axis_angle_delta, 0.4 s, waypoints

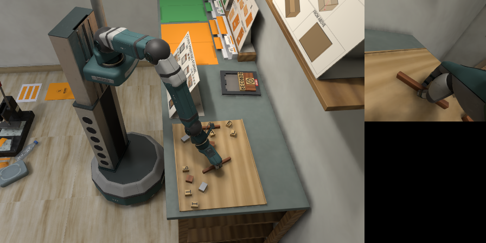R 655 -255 27, 18 18 -97, 72 -70 1, 0, tips 16 36 124, 16 59 125, 7 44 66. Base. Camera 677 -956 1172, -17 61 -77, 96 27 0

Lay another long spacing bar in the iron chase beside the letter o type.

position: 0.1 0.2 0.1; rotation: -0.50 0.34 0.80 27.6; gripper: 0.0; thumb: 0.0 0.6 -0.1; index: 0.0 -0.5 -0.1; middle: 0.0 0.0 0.0
base: 0.0 0.0 0.0
